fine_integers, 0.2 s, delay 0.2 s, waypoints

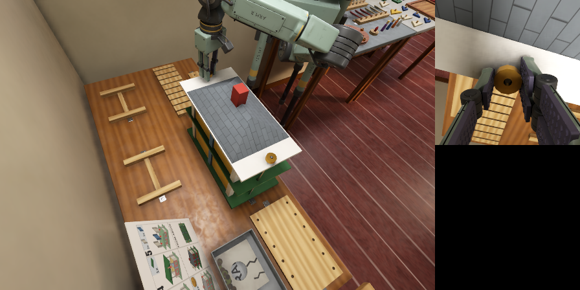R 532 -302 302, 0 0 -100, 85 -52 0, 27. Base. Camera 1119 -164 771, -54 -7 -84, -23 97 7
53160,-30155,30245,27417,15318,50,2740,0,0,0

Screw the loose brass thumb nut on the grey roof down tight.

53177,-30139,30268,29954,9390,50,2138,16,10,1
